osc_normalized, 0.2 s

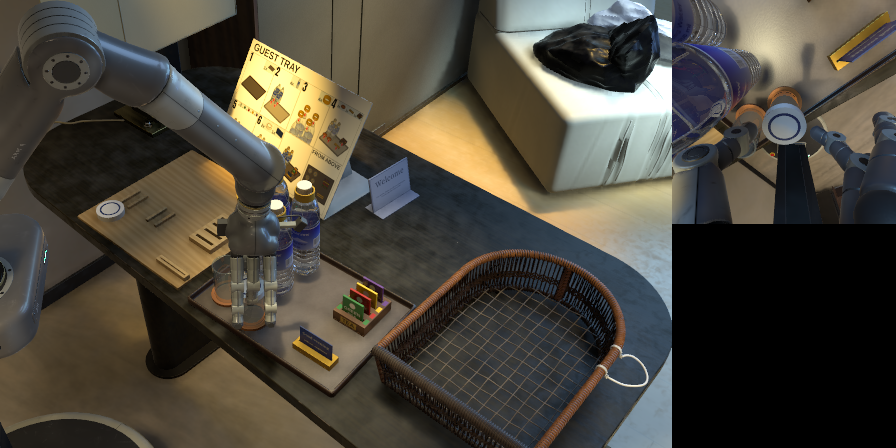R 529 85 879, -11 0 -99, -1 -100 0, 71, tips 0 -48 176, 30 116 164, 0 46 178, -30 119 162. Base. Camera 486 -960 1934, 15 74 -66, 98 -18 2

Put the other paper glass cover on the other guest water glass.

[-0.140, 0.019, 0.128, 0.000, 0.000, 0.177, 0.02, 0.000, 0.000, 0.000, 0.000, 0.018, -0.018, 0.000, 0.000, 0.000, 0.000, 0.011, -0.009, 0.000, 0.000, 0.000]
